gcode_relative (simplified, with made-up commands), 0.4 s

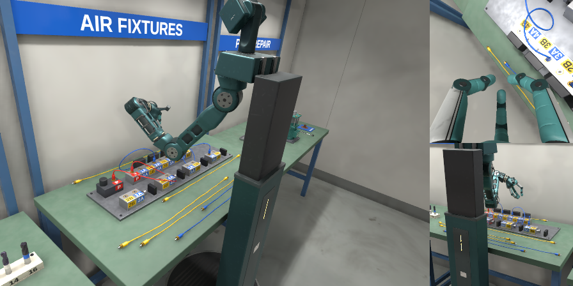R 512 -35 198, 14 -54 -83, -20 81 -55, 27, tips 0 -21 153, 19 11 152, -19 11 153. Base. Camera -463 875 730, 50 -76 -41, -80 -59 12

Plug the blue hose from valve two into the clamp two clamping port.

G91 G1 X0.1 Y0.0 Z-11.6 A0.0 B0.0 C0.0 S26.6
